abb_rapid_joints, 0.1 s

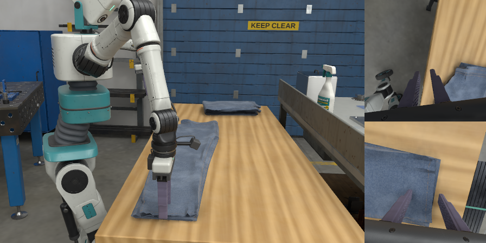R joints -28 126 -58 100 9 24 -53, 179 -614 29, 3 5 -100, -46 -89 -5, 65. L joints 120 71 -122 110 -86 77 118, 445 362 182, 14 -2 -99, 98 -15 14, 25. Torso joints 391. Base. Camera -117 -1440 517, 37 89 -26, 92 -38 1
T_ROB_R: MoveAbsJ [-28.2,126.0,-58.1,99.7,9.1,23.9,-53.1], vmax, fine, tool0;
T_ROB_R: g_MoveTo 65.3;
T_ROB_L: MoveAbsJ [120.4,71.0,-121.7,110.3,-85.7,77.0,118.1], vmax, fine, tool0;
T_ROB_L: g_MoveTo 25.0;
Set_torso [391.0];
Set_base [0.0,0.0,0.0];

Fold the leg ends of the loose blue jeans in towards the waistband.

T_ROB_R: MoveAbsJ [-29.1,124.1,-57.1,98.2,8.7,23.8,-53.0], vmax, fine, tool0;
Set_base [0.1,0.0,0.0];
